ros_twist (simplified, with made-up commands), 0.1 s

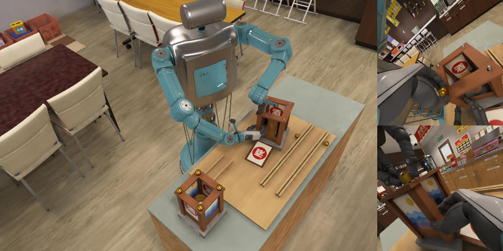R 433 120 932, -56 75 -34, 80 60 -1, 18, tips 15 30 124, 21 62 125, 4 64 126. L 428 126 1055, 0 0 -100, 75 -66 0, 22, tips 15 -29 124, 24 -66 125, 6 -66 125. Base. Camera 1280 -565 2101, -65 22 -73, 42 90 -10

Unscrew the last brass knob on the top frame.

right_twist: {linear: {x: 0.000, y: 0.000, z: 0.000}, angular: {x: 0.00, y: 0.00, z: 0.00}}
right_gripper: {position: 0.003}
right_thumb: {thumb_x: 0.000, thumb_y: 0.000, thumb_z: 0.000}
right_index: {index_x: 0.000, index_y: 0.000, index_z: 0.000}
right_middle: {middle_x: 0.000, middle_y: 0.000, middle_z: 0.000}
left_twist: {linear: {x: -0.003, y: 0.001, z: -0.002}, angular: {x: -0.01, y: -0.03, z: 1.43}}
left_gripper: {position: 0.019}
left_thumb: {thumb_x: -0.001, thumb_y: -0.034, thumb_z: -0.006}
left_index: {index_x: -0.010, index_y: -0.011, index_z: -0.005}
left_middle: {middle_x: 0.000, middle_y: 0.000, middle_z: 0.000}
cmd_vel: {linear: {x: 0.000, y: 0.000}, angular: {z: 0.00}}
